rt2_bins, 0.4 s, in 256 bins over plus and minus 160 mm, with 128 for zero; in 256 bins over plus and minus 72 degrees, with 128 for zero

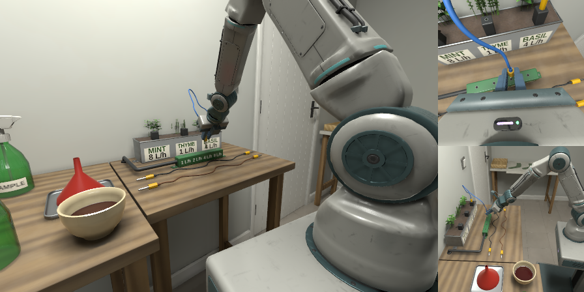R 680 -21 957, 72 -3 -69, -1 -100 3, 13. Base. Camera -54 315 1117, 85 -46 -24, -48 -88 0

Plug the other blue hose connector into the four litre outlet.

0 126 129 115 130 124 128 252 128 128 128
